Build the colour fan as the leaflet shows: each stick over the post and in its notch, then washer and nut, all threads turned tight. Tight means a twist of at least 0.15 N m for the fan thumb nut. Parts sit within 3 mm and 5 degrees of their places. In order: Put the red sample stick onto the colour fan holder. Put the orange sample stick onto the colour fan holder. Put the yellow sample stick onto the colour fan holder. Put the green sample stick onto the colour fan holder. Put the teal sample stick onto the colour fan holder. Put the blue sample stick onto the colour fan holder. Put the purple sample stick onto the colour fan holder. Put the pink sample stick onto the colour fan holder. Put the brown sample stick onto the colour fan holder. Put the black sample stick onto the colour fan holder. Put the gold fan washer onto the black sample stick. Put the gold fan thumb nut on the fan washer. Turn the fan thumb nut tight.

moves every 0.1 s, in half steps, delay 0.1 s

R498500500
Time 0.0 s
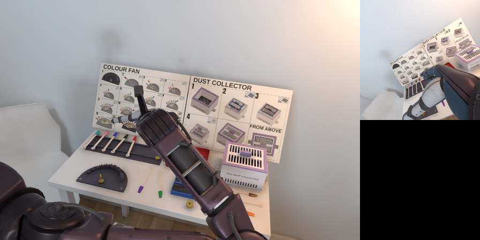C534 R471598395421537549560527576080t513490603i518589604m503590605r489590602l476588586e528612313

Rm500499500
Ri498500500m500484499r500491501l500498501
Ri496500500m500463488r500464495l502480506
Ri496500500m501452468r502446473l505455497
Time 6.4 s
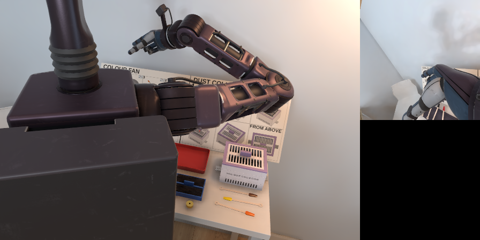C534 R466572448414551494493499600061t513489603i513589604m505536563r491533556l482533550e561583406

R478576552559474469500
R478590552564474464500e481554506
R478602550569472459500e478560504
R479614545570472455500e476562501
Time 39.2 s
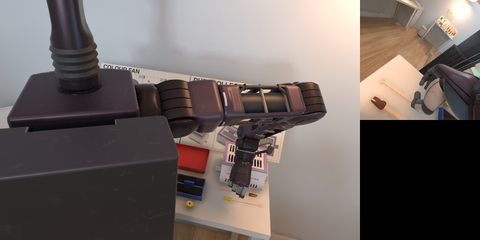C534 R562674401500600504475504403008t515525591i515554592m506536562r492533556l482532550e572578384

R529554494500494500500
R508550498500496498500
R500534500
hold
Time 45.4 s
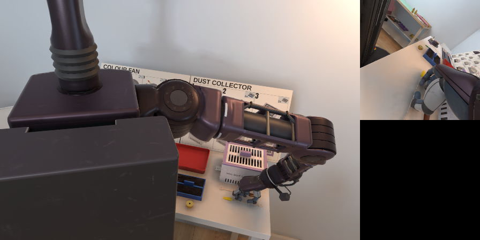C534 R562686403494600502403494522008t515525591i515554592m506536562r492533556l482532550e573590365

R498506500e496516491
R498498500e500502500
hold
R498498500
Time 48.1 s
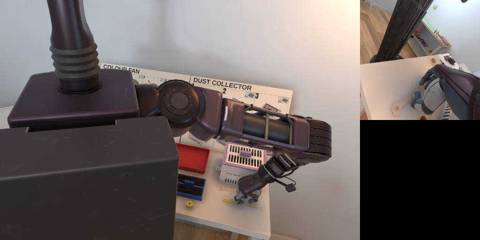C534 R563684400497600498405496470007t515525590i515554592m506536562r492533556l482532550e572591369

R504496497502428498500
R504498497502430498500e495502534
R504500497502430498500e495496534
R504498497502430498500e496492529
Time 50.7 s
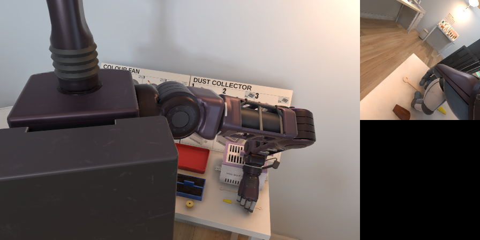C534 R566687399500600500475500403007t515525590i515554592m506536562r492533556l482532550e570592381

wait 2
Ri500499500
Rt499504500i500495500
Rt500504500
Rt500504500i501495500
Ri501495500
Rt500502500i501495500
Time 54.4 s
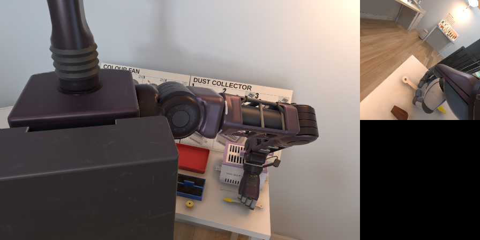C534 R566684399500600500475500403000t515530591i516546592m506537553r492534549l482531546e571589381

R498486500i501496498
hold
hold
hold
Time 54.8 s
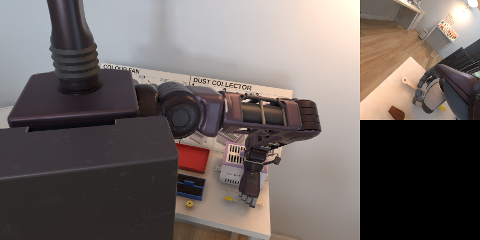C534 R565682399500600500475500403000t515530591i517546592m506537553r492534548l482531546e571587381

R494482501500504500500
R486464503500506500500
R461450508500510500500
R431452514498514500500
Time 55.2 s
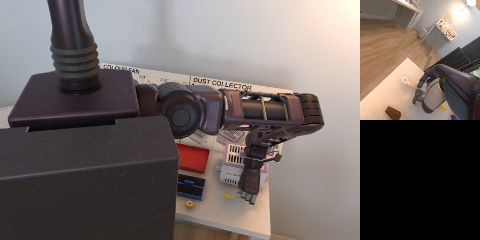C534 R563677400500600500472500404000t515530591i517546592m506537553r492534548l482531546e572581383

R404466522498520500500
R389482527498522500500
R381496527500524500500
R379500527500526500500e487560505
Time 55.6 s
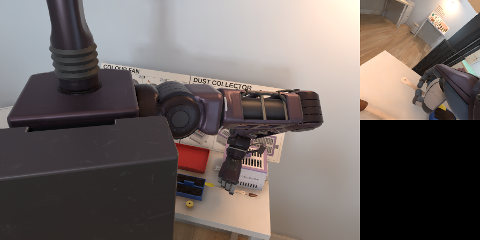C534 R543672404500600500459500409000t515530591i517546592m506537553r492534548l482531546e571585383

R377500527500528502500e481556518
R379500527498526502500e477548529
R379500527498528502500e472548534
R379500527500528500500e468552533
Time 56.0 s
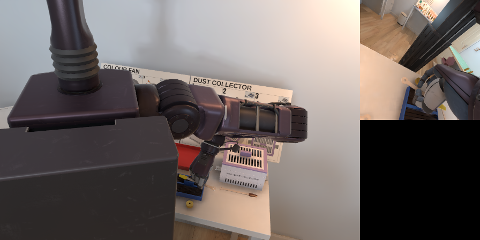C534 R519672410500600499443499418000t515530591i517546592m506537553r492534548l482531546e567596388

R381500527500528500500e463558530
R379500527500530502500e459552537
R381500527500530502500e455550538
R381500527500528502500e448552537
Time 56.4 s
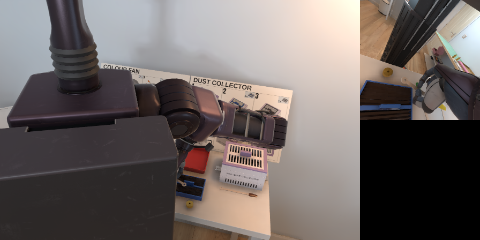C534 R496672415499600499428499430000t515530591i517546592m506537553r492534548l482531546e559606395

R381500527500528502500
R379500527500528502500
R381500527500528500500
R381498525500526500500
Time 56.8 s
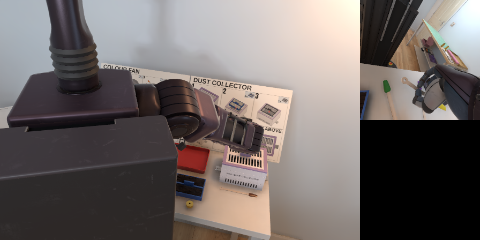C534 R473672420499600499417498445000t515530591i517546592m506537553r492534548l482531546e546617402

R379498525500526500500
R379500525502524502500
R381500527502524502500
R387500525502522502500
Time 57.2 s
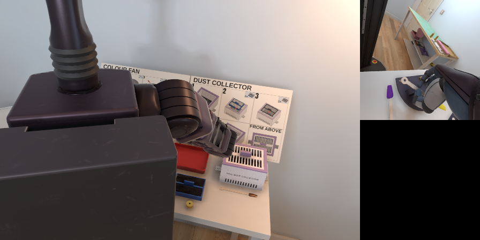C534 R452672425499600499409498458000t515530591i517546592m506537553r492534548l482531546e533624407

R402500520500518502500
R422500516500512500500
R449506510502508500500
R475512505
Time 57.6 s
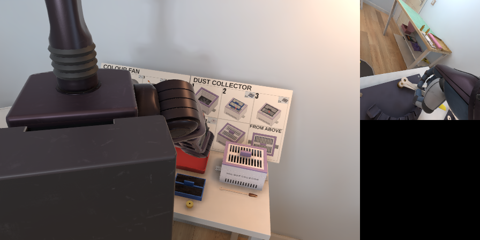C534 R433673429498600499405498468000t515530591i517546592m506537553r492534548l482531546e515629411

hold
R498504498500500502500
hold
hold
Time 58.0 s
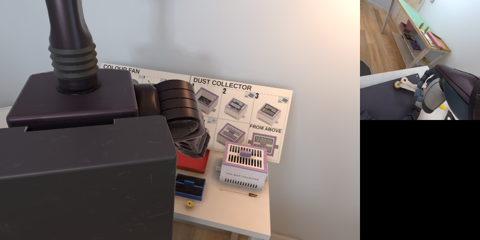C534 R433674429498600499405498469000t515530591i517546592m506537553r492534548l482531546e514629411

hold
hold
hold
R499500496
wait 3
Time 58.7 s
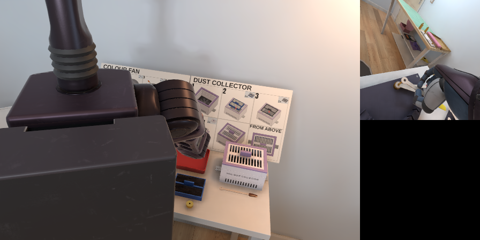C534 R433674429498600499405498469000t515530591i517546592m506537553r492534548l482531546e515629411

R498502498498502502500
R497504496495504503500
hold
R496500499498502502500
hold
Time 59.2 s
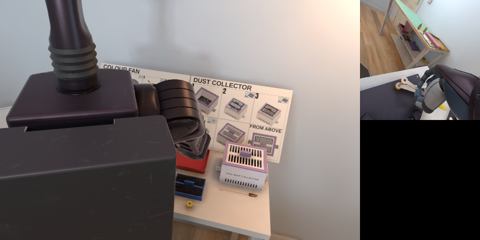C534 R433675429496600497405495471000t515530591i517546592m506537553r492534548l482531546e515630410

R498500498
hold
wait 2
R498502500
R498506500
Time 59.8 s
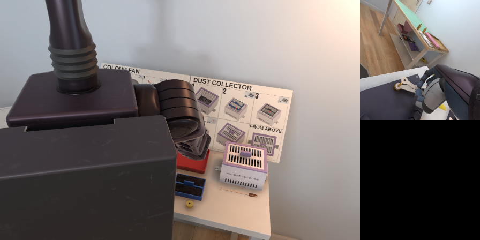C534 R432675429495600497404495471000t515530591i517546592m506537553r492534548l482531546e515630410

R498506498
R500508498
R500510498
R500516498
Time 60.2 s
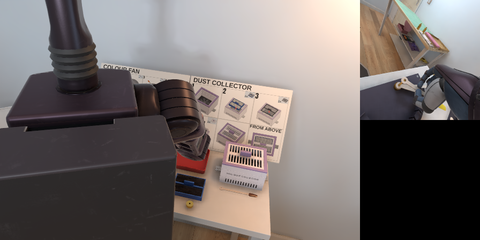C534 R432676429495600497404495471000t515530591i517546592m506537553r492534548l482531546e515630409

R498518498
R498518498
R498514498
R500512498
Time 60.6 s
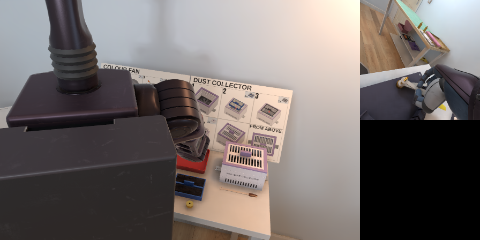C534 R432680429495600497404495471000t515530591i517546592m506537553r492534548l482531546e514631409

R500510498
R500508498
R498504498
hold
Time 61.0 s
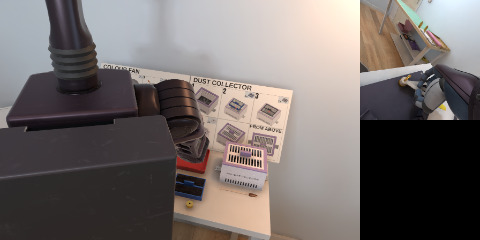C534 R433681429495600497404495471000t515530591i517546592m506537553r492534548l482531546e514632408

hold
hold
Rt500502499i500498499
Rt500501500i500499500
Rt500498500i500502500
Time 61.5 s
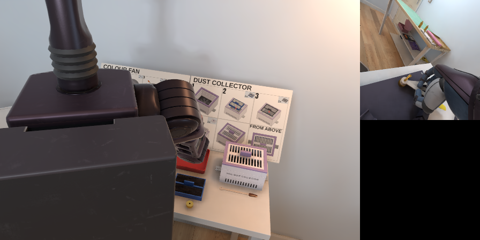C534 R432682429495600497404495471000t515530591i517546592m506537553r492534548l482531546e514632408

Rt500495500i500505500
Rt500493500i499508500m500500502r500500502l500500501
Rt500496500m500500505r500500503
Rt500499500i499503500m500499506l500501503
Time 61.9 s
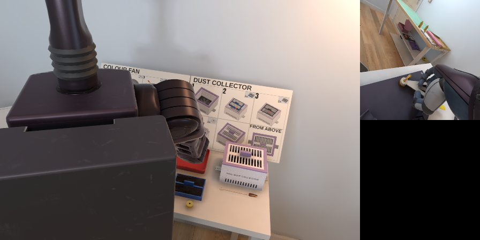C534 R432682429495600497404495471008t515524591i516553592m506537555r492534550l482531546e514632408

Ri499501499m499499506
R498494500m499500505r500500502
R498480500
R500470498i499500500r500500502l500500501
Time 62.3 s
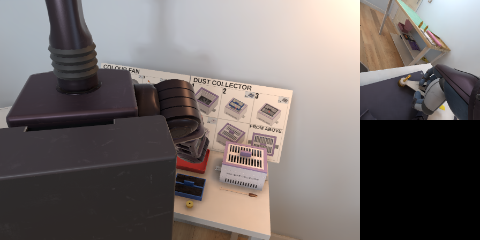C534 R432681429495600497404495471007t515525591i515554591m505536561r492534552l482532549e514632408

R500468498
R498476498r500500502
hold
Rr500500502
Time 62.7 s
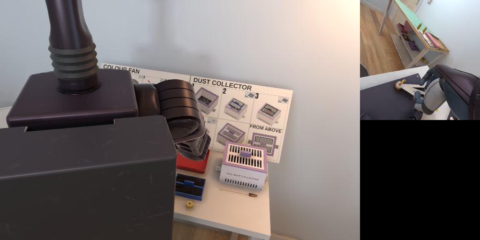C534 R432675429495600497404495471008t515525591i515554592m505537562r492534554l482532549e515630410

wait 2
R500496498
R500482498e500480502
R498464498e500462502
R498450498e498450502
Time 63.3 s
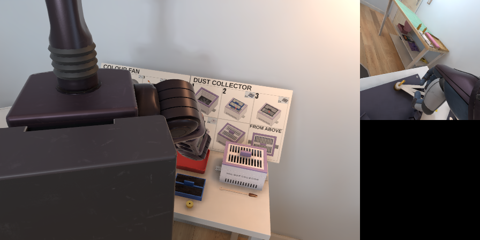C534 R433673429495600497404495471008t515525591i515554592m505537562r492534556l482532549e515627410

R498446498e500450502
R500446498e500450502
R500454500e498452500
R500470498e498464498
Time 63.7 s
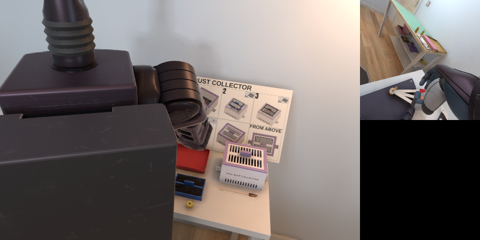C534 R432663429495600497404495471008t515525591i515554592m505537562r492534556l482532549e515617410

R498488498
hold
hold
hold
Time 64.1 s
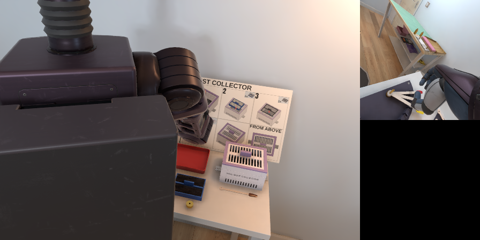C534 R432660429495600497404495471008t515525591i515554592m505537562r492534556l482532549e515615410

hold
hold
B502505505
B505515514
B508527526
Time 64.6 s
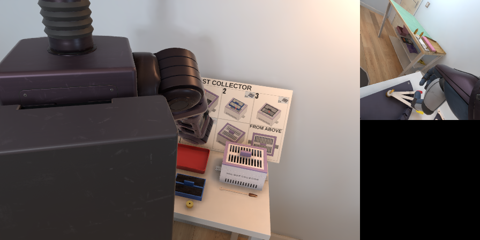C534 R431660428495600497405494470008t515525591i515554592m505537562r492534556l482532549e511615411

B511538536
B514548545
B515555552
B516560557
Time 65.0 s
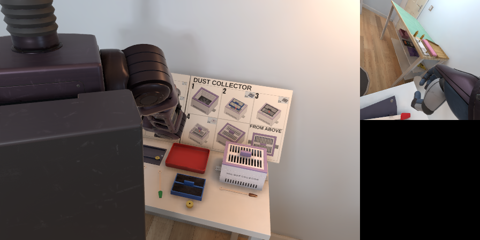C534 R402660425496600497409495460008t515525591i515554592m505537562r492534556l482532549e481615417

B517564560
B518564560
B517563559
B516558555
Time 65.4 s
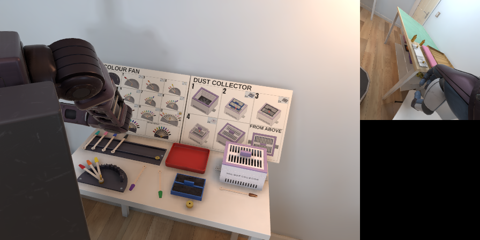C534 R360660413497600496417495444008t515525591i515554592m505537562r492534556l482532549e439615419

B514553550
B513545543
B510535533
B507524522
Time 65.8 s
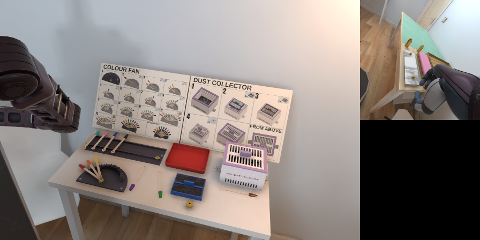C534 R331660400497600496425495434008t515525591i515554592m505537562r492534556l482532549e414615417

B504512511
hold
hold
hold
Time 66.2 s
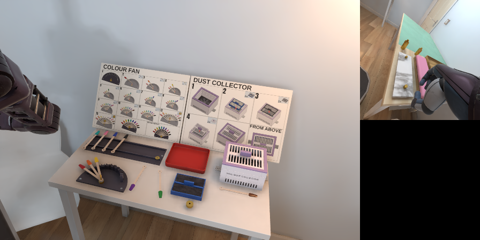C534 R321660395497600496428495431008t515525591i515554592m505537562r492534556l482532549e404615415

hold
hold
R515500501500508500500
R538502506500518500500
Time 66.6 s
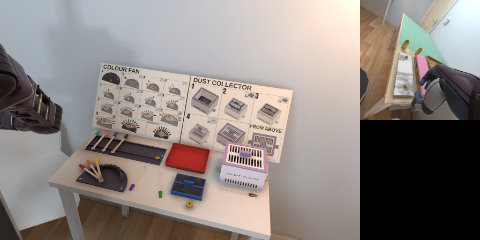C534 R322660395497600496428495431008t515525591i515554592m505537562r492534556l482532549e405615415

R568506511500532500500
R586506513502544500500
R605508515502556498500
R614508517500564500500
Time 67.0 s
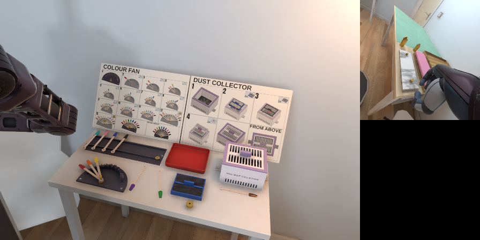C534 R333661397496600496416495446007t515525591i515554592m505537562r492534556l482532549e419615415

R616508517500570500500
R616508517502574500500
R612508518502574498500
R610510518500574498500e608474408
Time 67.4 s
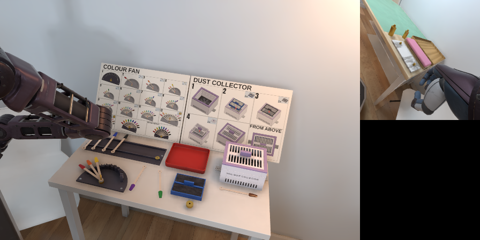C534 R355663401495600499401495489007t515525591i515554592m505537562r492534556l482532549e446611406

R606510519500574498500e593478395
R606512517502576498500e578480384
R604512517502578498500e562484375
R604512519502578498500e544488366
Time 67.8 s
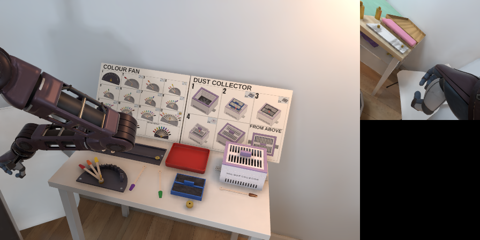C534 R379664405495600500410496544007t515525591i515554592m505537562r492534556l482532549e468605382

R602512520501576496500e525492362
R602512518501578496500e507494364
R602512518499578496500e492498371
R604512517499578496500e479502380
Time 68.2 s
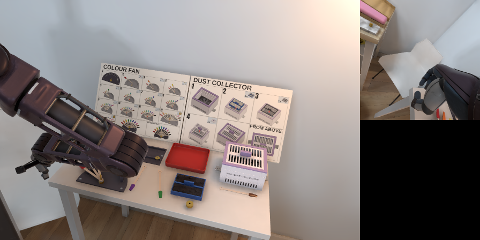C534 R399666409497600502443496582007t515525591i515554592m505537562r492534556l482532549e471604357

R602512518499576496500e468508396
R600512518500576498500e459514412
R600514518500578498500e454520428
R601514516498578498500e452522445
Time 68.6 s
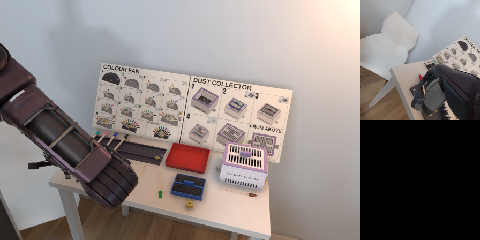C534 R419667413498600503491497600007t515525591i515554592m505537562r492534556l482532549e465605340

R601514516498578498500e454526465
R604514517498578498500e471522490
R604516517498578498500e479524506
R608516519498578498500e477528515
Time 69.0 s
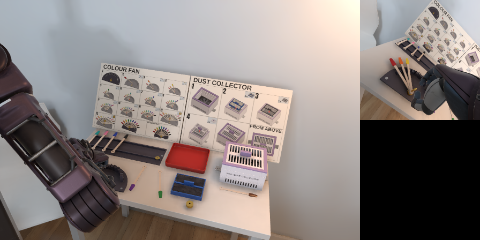C534 R440669417500600502541498591007t515525591i515554592m505537562r492534556l482532549e460609336

R610516518498578498500e470536521
R610518518498578498500e472538532
R612518518498576500500
R614520519498574500500
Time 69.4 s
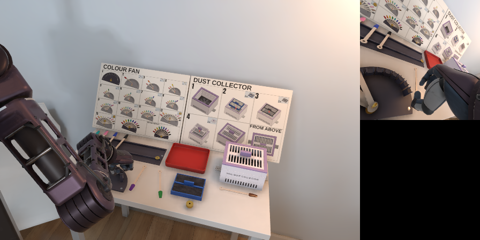C534 R461672421501600502580498560007t515525591i515554592m505537562r492534556l482532549e455615342

R614522519498570500500e479536566
R608526519498564500500
R587534515498552500500
R563540509498538500500
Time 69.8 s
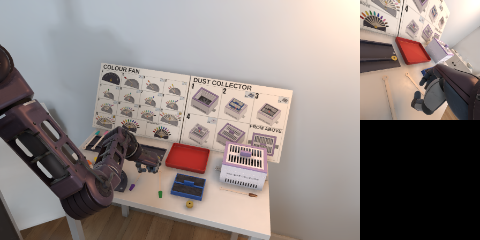C534 R484676425500600502598499519007t515525591i515554592m505537562r492534556l482532549e453620354

R531542504498522500500
R508540498
R495528497498502500500
hold
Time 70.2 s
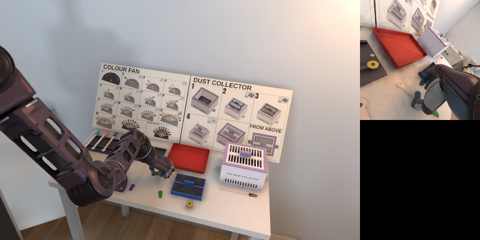C534 R490682427500600501600500506007t515525591i515554592m505537562r492534556l482532549e451622359

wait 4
R496500501
hold
hold
hold
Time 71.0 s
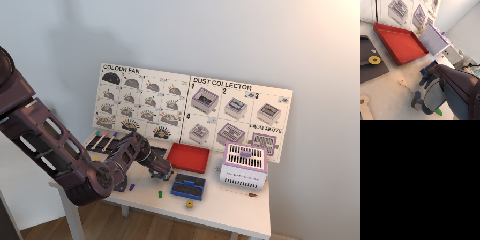C534 R490684426500600500600500506007t515525591i515554592m505537562r492534556l482532549e451622360

R495498503
R491500506500498500500
R491502506
R495506503
R496506501
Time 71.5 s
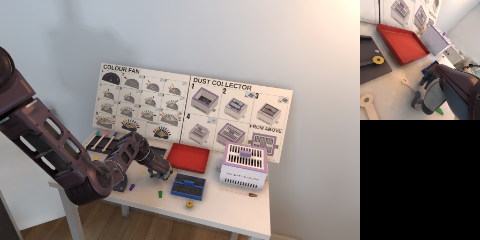C534 R489685427500600500600500507007t515525591i515554592m505537562r492534556l482532549e450622360

R498508500
R498506498
R498506500
R498504500
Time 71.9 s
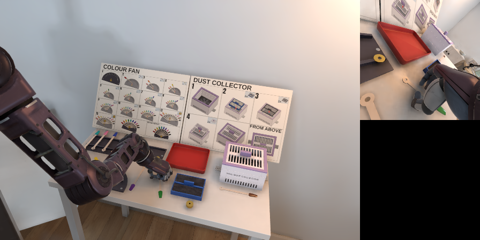C534 R489686427500600500600500507007t515525591i515554592m505537562r492534556l482532549e450623361

R498504500
R498504498
R498506498
R498498500
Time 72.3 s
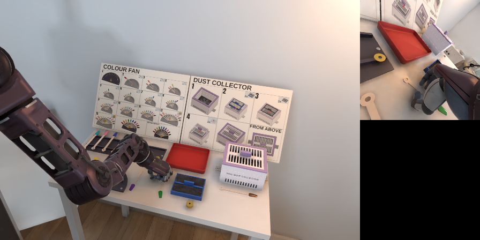C534 R489687427500600501600500507007t515525590i515554591m505537562r492534556l482532549e450623361

hold
R498498500i500500501
hold
hold
hold
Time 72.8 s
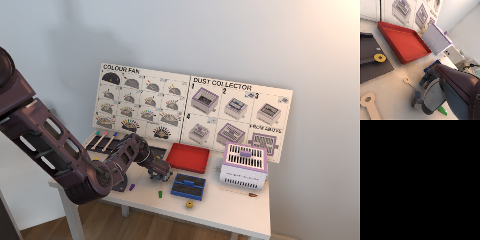C534 R489687427500600500600500507007t515525591i515554592m505537562r492534556l482532549e450623361

R498500498t500504500i501495500
hold
Ri501495500
Rt500502500i500495500
Rt500502500i500495500
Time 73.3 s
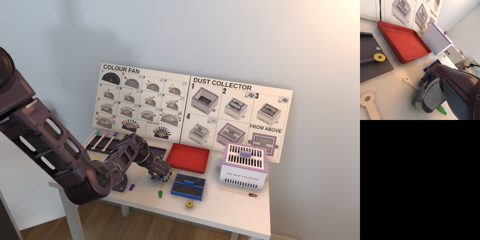C534 R489687427500600500600500507001t515529591i516548592m505537562r492534556l482532549e450623361

Rt500502500i500495500
Rt499503500i500495500
Rt500501499i500498499
Rt500504497i501496497m500500498r500500498l500501499
